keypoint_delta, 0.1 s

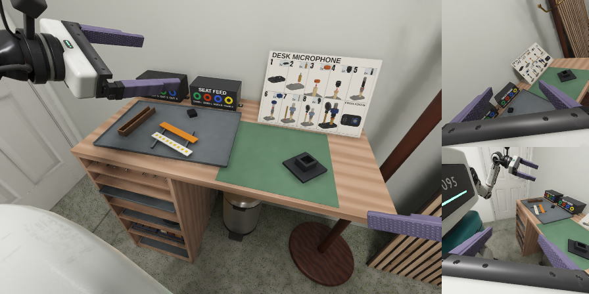R 176 251 81, -76 46 47, 58 14 80, 128. L -138 149 429, 63 28 73, 61 40 -68, 128. Base. Head 32 42. Camera 499, 0 67 74, 100 0 0

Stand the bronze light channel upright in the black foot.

R500500500 L499500500 B500500526
